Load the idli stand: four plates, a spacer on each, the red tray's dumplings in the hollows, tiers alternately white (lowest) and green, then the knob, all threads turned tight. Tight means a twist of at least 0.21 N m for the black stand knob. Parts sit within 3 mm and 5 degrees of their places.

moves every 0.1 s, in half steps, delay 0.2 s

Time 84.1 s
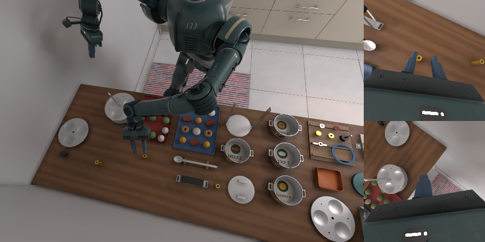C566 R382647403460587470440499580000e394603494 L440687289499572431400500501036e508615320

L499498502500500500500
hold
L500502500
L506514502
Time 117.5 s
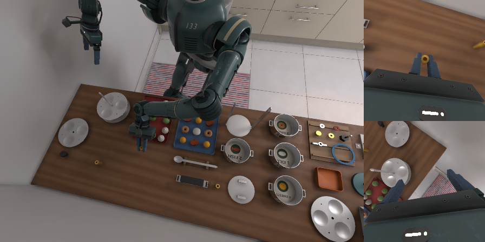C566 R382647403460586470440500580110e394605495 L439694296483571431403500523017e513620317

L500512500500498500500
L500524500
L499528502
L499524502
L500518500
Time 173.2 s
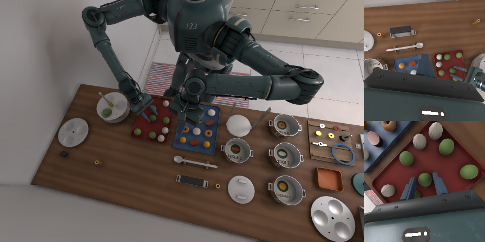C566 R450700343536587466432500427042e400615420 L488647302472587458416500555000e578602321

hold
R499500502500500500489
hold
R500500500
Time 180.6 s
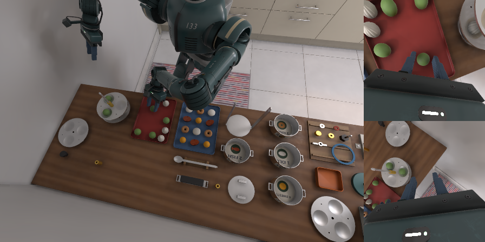C566 R383647403460586470440500580041e394602494 L447699355466587464427500568043e504613323

hold
L500498500500500500489
hold
hold
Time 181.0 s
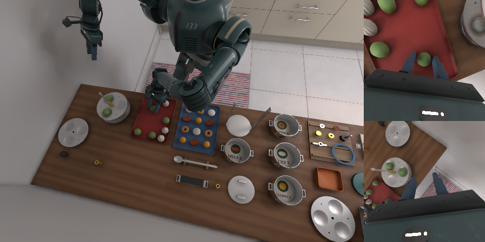C566 R383647403460586470440500580041e394602494 L447701355466587464427500568043e503614323

hold
L500498500
L500482500500500500495e502482501
L497464500e506468502
L487442502500502500500e510458504
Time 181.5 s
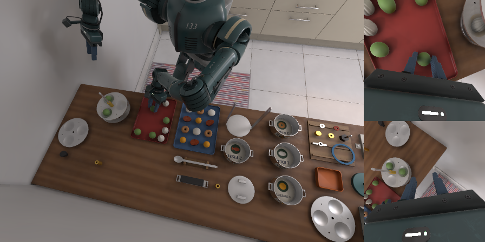C566 R383647403460586470440500580041e394602494 L447701355465586464427500568035e503614323

L472430502500506500500e510456506
L444436504500512500500e495464514
L418454505500516500500
L406464508500520500500
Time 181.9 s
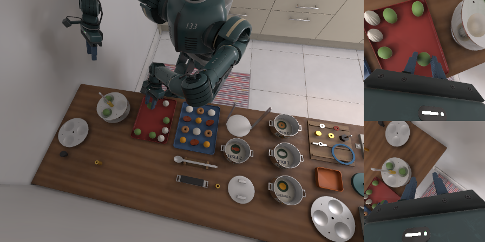C566 R383647403460586470440500580041e394602494 L444690356464586464429499570035e505606324

L403466508500522500500
R500500500 L406468508500520500500
L417470507500518500500
L435476504500514500500
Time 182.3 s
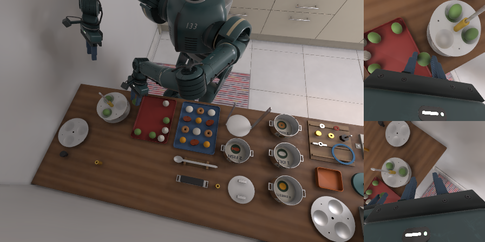C566 R383647403460586470440500580041e394602494 L425681357460587470439500579035e500604329

L458486503500508500500
R500500500 L480494501502504501500
L494498500
hold
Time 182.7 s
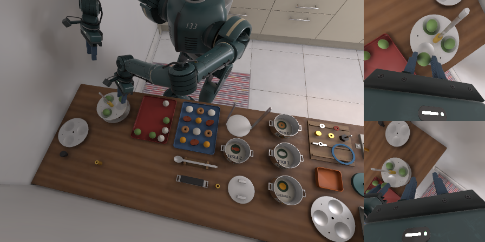C566 R383647403460586470440500580041e394602494 L411676358458587473447500585035e494605334

hold
L493510496497500500500e495498506
L484522491
L478534489
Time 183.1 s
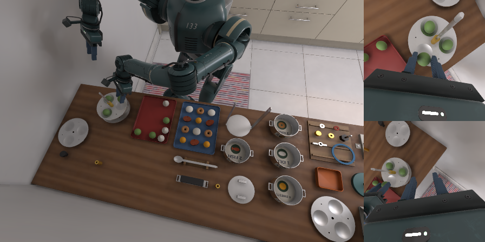C566 R383647403460586470440500580041e394602494 L410676358457587474447499585035e494605333

L478538489
L487536491
L495528496500500500510
L498514499500500500507
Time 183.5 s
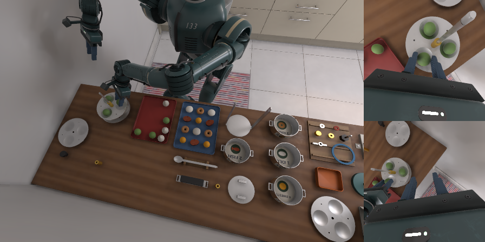C566 R383647403460586470440500580041e394602494 L406682356457586473447500585035e491609335

L500504500
hold
R498500496498502499460 L500496500
R490504484500500500460 L500478500
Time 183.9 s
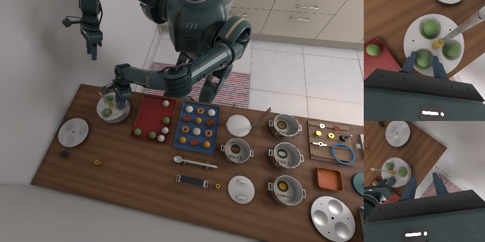C566 R383647403460586470440500580041e394602494 L406686356458586473447500585042e490611336

R482508466499500502461e495482469 L504458498
R472512441497500503500e492474448 L522442493499498502500
R464514420496500505500e488476428 L538438480497498503460
R463516406496498505500e487482414 L537456442498496506460
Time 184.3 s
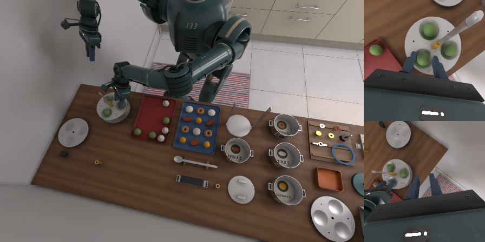C566 R381648399460586470440500580021e394600491 L406682356457586473447500585042e491609335

R466514399495498506500e491484407 L526482406496496507463
R475512393493498508500e497488404 L522496387495496506500
R485508393493498508500e502492401 L522498387495496506500
R494504394493498508500 L521496388495494509500
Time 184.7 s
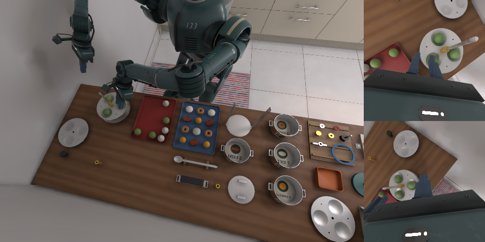C566 R373651381457584467440500580000e391596474 L413673344455584470445500584019e501603328

R503502391493498508500 L521496385495494509500
R510504389495498506500 L522496384495496506500e549508474
R516504391495500506500 L521496385495496506500e545508479
R523506395493500508500 L520494390495496509500e541512480
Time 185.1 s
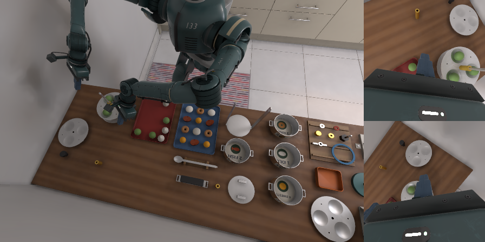C566 R371653358453580464439500579000e392595453 L417672320451580465442500582000e513605320

R530512396493498508500 L522496387495494509500e540516482
R537520400495498506500 L521496385493494508500e530514487
R545530406495498506500 L520496387493496508500
R551536414495498506500 L520496392493496508500
